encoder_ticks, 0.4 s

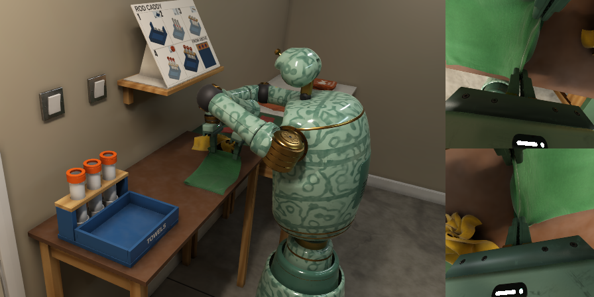R joints 96 30 -87 99 -124 111 30, 483 -104 70, -12 4 -99, -5 100 5, 2. L joints 120 -10 -109 100 122 -84 131, 376 -95 70, 14 5 -99, 0 -100 -5, 5. Torso joints 243. Base. Camera -188 1324 805, 37 -83 -42, -90 -43 7
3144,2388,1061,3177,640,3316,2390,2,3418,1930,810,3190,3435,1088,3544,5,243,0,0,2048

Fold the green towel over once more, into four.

3151,2373,1055,3128,644,3313,2358,0,3408,1935,808,3157,3437,1081,3511,0,243,-17,0,2048
